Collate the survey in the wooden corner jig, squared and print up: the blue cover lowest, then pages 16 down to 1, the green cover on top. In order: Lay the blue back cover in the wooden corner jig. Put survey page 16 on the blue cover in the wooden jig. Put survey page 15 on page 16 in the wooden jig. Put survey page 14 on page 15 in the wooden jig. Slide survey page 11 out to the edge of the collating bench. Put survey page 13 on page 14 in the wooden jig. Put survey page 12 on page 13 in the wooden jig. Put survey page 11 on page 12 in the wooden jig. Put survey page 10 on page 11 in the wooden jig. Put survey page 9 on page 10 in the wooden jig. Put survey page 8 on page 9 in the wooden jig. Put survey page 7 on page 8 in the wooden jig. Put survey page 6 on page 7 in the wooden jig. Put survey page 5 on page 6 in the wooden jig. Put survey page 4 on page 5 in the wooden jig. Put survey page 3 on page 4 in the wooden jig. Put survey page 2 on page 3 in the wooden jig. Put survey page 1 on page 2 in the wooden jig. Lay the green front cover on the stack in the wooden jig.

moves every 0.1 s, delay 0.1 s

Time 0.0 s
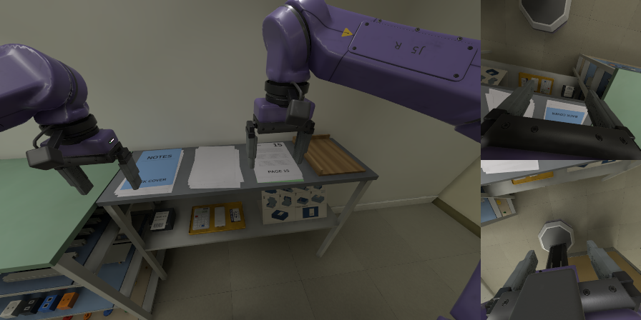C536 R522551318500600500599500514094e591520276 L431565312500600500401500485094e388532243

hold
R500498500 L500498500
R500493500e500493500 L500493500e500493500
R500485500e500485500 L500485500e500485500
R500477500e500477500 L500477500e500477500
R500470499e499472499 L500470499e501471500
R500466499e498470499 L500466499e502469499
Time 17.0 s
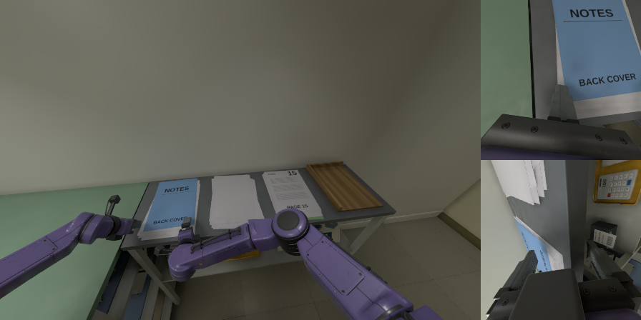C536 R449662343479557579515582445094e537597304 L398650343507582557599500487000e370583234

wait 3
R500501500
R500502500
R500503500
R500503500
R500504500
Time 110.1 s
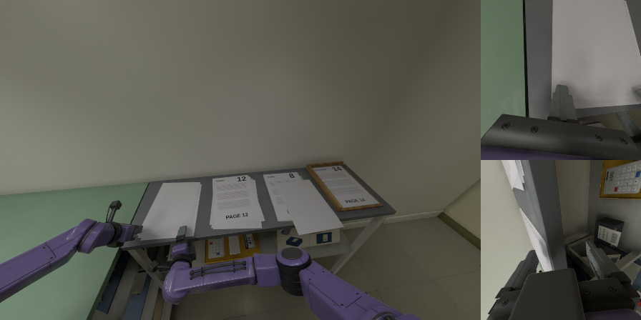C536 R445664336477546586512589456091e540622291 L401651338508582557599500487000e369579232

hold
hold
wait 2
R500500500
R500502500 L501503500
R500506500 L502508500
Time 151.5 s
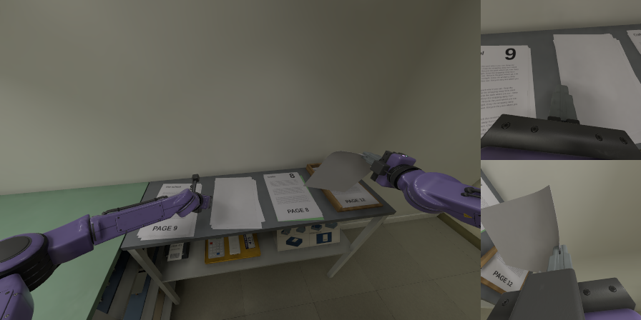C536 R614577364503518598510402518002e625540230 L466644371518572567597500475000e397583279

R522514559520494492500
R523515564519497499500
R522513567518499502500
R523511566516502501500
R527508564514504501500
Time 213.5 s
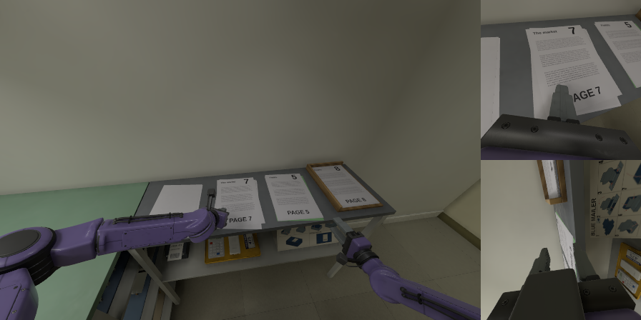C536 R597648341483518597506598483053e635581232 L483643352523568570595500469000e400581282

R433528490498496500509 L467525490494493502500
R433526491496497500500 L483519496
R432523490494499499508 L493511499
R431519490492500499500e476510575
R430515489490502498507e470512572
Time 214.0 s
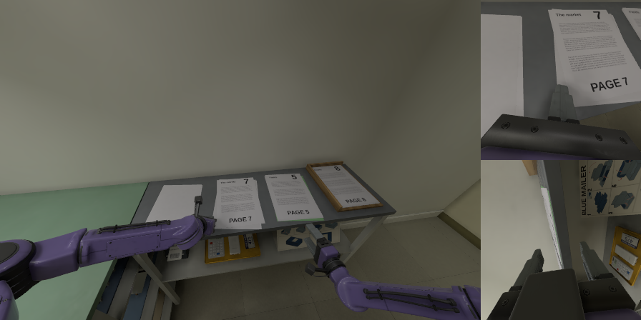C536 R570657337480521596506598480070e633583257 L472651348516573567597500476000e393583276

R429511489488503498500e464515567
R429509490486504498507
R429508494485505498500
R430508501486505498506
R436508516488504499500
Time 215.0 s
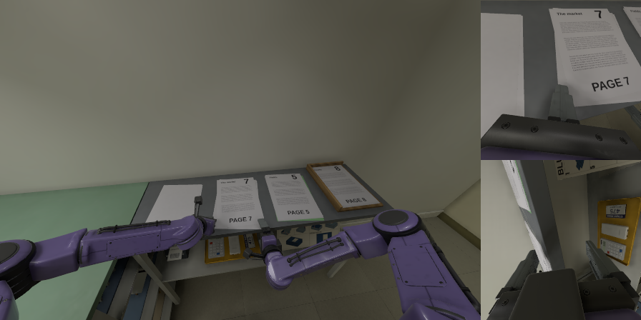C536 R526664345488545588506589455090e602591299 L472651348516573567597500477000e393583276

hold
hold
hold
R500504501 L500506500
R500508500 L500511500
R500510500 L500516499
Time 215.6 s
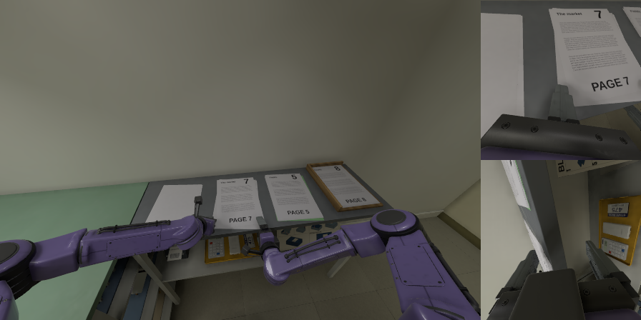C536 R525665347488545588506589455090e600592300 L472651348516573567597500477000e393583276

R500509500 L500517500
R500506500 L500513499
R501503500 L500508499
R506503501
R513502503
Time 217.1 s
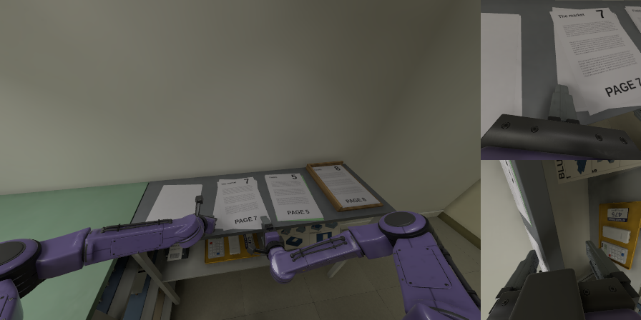C536 R529666348488545588506589455090e603591298 L472652352516573567597500476000e394583277

R467501499e473509513 L504499558501502499500
R467500498e473508512 L504501557
R467500497e473508511 L503501547502501499500
R469499498e473508509 L503501536
R477502498 L501503522
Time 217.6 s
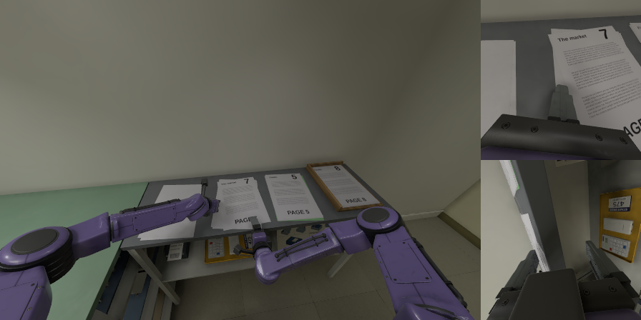C536 R516666347488545588506589455090e593594303 L474652373518572567597500474000e405584284

R487503499 L500507511
R494505499 L500511504
R498506500 L500514501
L500512500
R501503499
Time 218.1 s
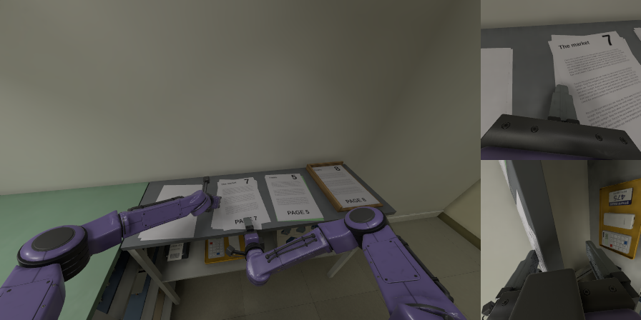C536 R511667347488545588506589455090e587596305 L474655379518571568597500474000e408587286

R504503494
R509502488
R513503481
R517503476
R518503474
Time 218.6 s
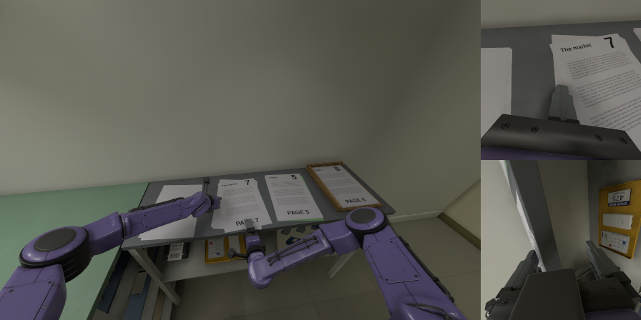C536 R512667345487544589506590456091e588596305 L474655380518570569597500474000e409588287

R518503474
R516503479
R512503485
hold
R503501498 L500506500
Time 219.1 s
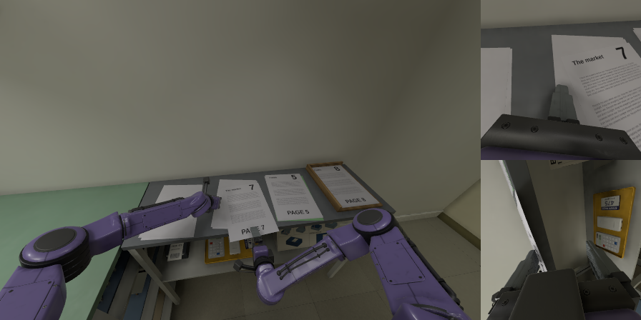C536 R518668336487544589506590456091e592596304 L474655380518570569597500474000e408588287

R501493502505499501500 L500498500
R500484505512498502495e501500500 L499490499
R500477505517497503500e501500500 L493482497
R500474505520496503465e500501500 L486475494
R499476504521496504500e498503500 L481474491
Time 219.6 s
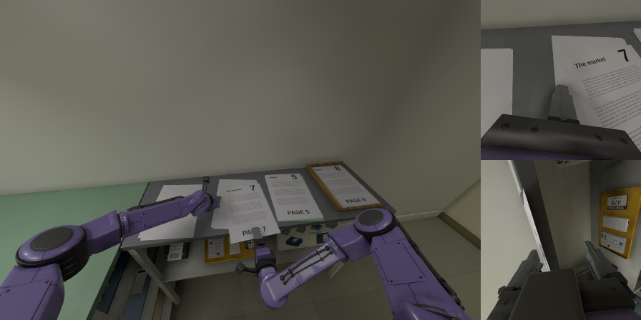C536 R519664335485536592506593464085e593595303 L474653379518571568597500474000e408586285

R499481504521496504500 L479476490
R499488503515497503500 L484483494
hold
R500497500504499501500 L497496499
R500499500502500500460
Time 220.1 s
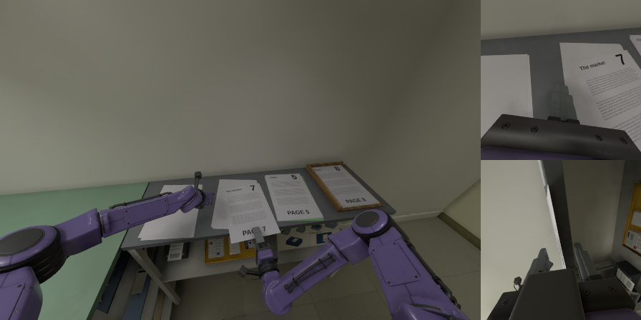C536 R519657337480514597503599486050e592597303 L468645376518571568597500474000e401581282

R500500500501500500460
R500500500500500500460
R500500500500500500480
hold
hold
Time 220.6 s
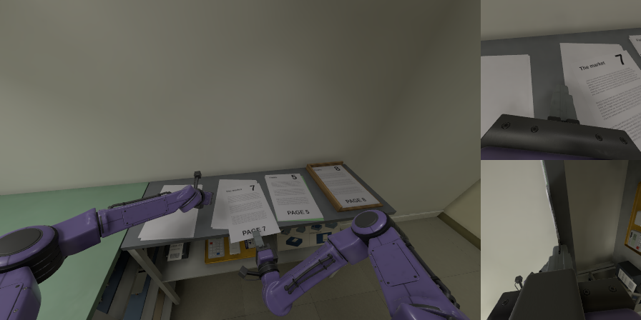C536 R519657337480512597503599488002e592597303 L467644376518571568597500474000e401581282

hold
hold
R500478504
R500456508501500500500
R500439517
R500433523502501501500e523461496
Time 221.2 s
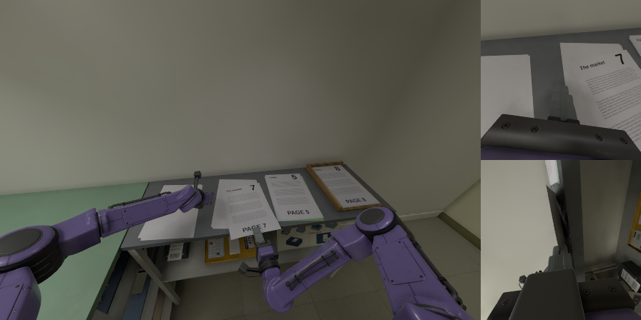C536 R519650338480512597503599488002e594594303 L467645376518571568597500474000e400581282

R500433529e522463493
R501434533501502500500e522465491
R502434535501502500500
R503434536501503500500
R504434536502503501500
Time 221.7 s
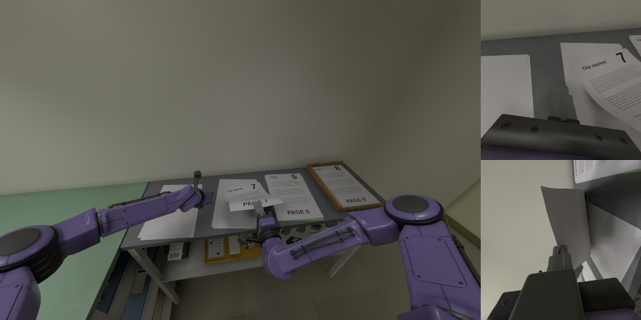C536 R519624350482511598503599490002e602579301 L467644376518571568597500474000e400580282

R505435537502503501500
R507435537502503501500
R511436537503503500500
R521439536504504500500
R532445533505503501500
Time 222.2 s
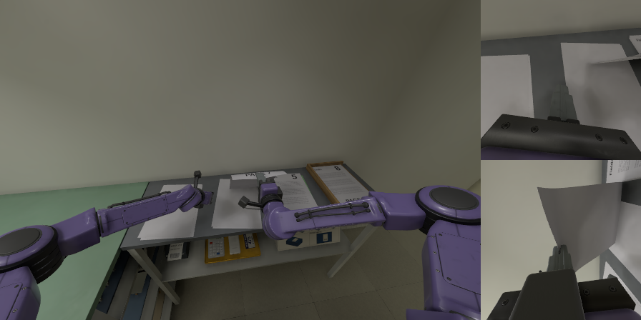C536 R522599365486508599502600492002e607567296 L467644376518571568597500474000e400580282

R547456526505503501500
R559467520505502501500
R567479514505501501500
R571487511506500501500
R572492509506499501500
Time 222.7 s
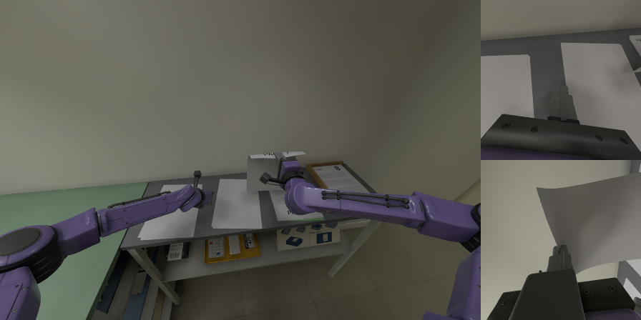C536 R542584374489502599500600498002e619566284 L467644376518571568597500474000e400580282

R573495510506499501500
R573497510506499501500
R573499511506498501500
R573501512506498500500
R573502514505498500500
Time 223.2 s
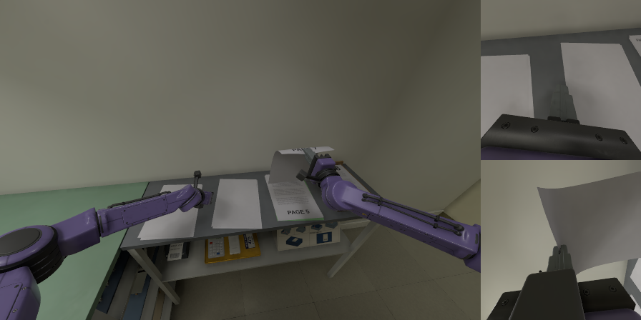C536 R570582378487493599499600507002e632575263 L467644376518571568597500474000e400580282

R572503517505498500500
R571503520504499501500
R569503525504500501500
R568503529503502500500
R566502534503503500500
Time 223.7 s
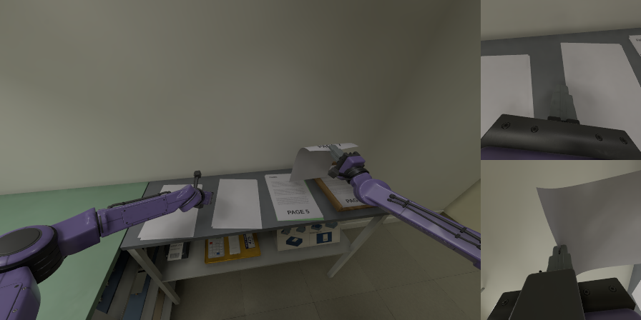C536 R597583386485487598498599513002e634579254 L467644376518571568597500474000e400580282

R564502537503504500500
R562501540502504501500
R561501542502504501500
R561499543e483488544
R560501539e480492545
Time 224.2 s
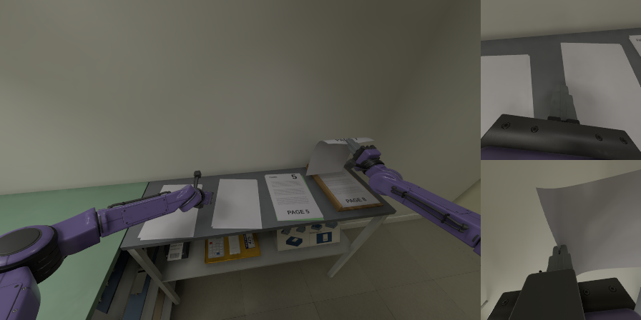C536 R622584401490483598499599517002e632575263 L467644376518571568597500474000e400580282

R554511526499500500500e482497536
R544524508496499500500e489500521
R531534483494498500500
R520540462493498500500
R513542448493498499500
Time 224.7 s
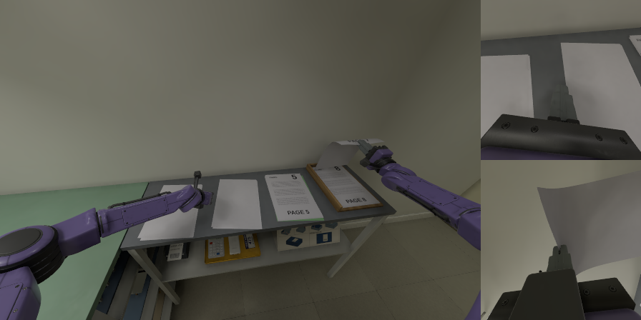C536 R641591406490487599499599513002e627574274 L467644376518571568597500474000e400580282

R509544442493498499500
R507547443493498499500
R505550446493498500500
R504555450493499499500
R504558454493499499500
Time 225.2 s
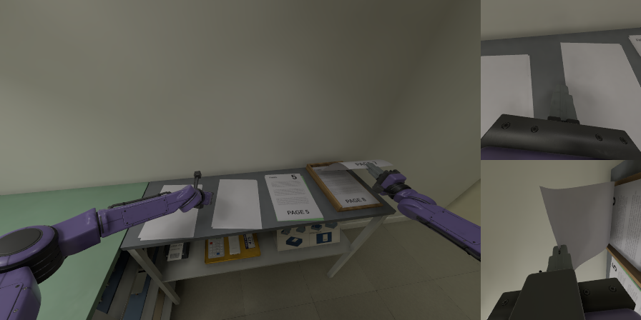C536 R645609385488497599500600503002e634580256 L467644376518571568597500474000e400581282

R504562458494499499500
R504565462494499500500
R504567466495499500500
R504567469496500500500
R503556476497500499500
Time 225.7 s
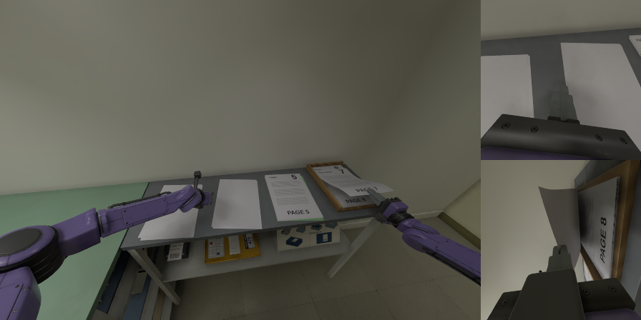C536 R646634369487505599500600495002e635583248 L467644376518571568597500474000e400581282

R503542482
R502525490
R501513495
hold
hold
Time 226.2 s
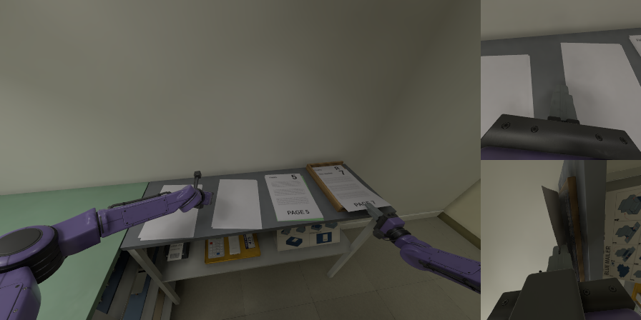C536 R647647364487507599501600493002e634582256 L467644376518571568597500474000e400581282

hold
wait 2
R497500508
R495500515
R492500522
R491500524
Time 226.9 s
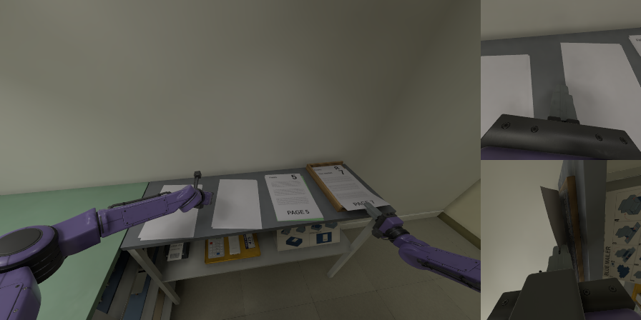C536 R647648366487507599501600493002e633582259 L467644376518571568597500474000e400581282

R491500522
R492500516
R494500511
R496500508
R499500505
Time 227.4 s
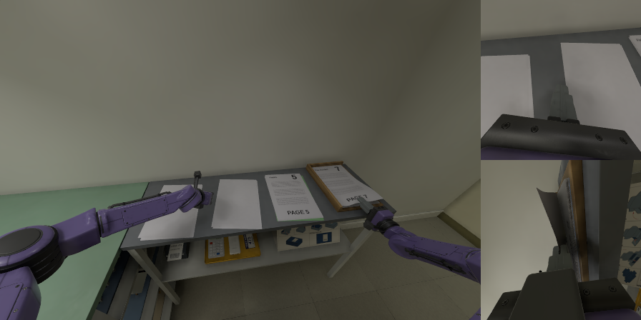C536 R644648373487507599501600493002e630581266 L467644376518571568597500474000e400581282

R500500503500500500511
hold
R501499500
R501499500
R501499499
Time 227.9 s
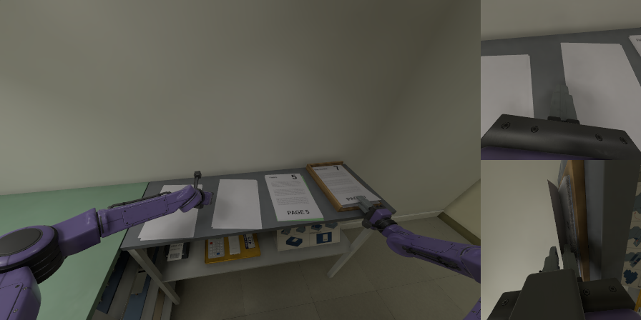C536 R644648374487507599501600493013e630581268 L467644376518571568597500474000e400581282

R501500496
R501500492
R501500489
R501500487
R501500486
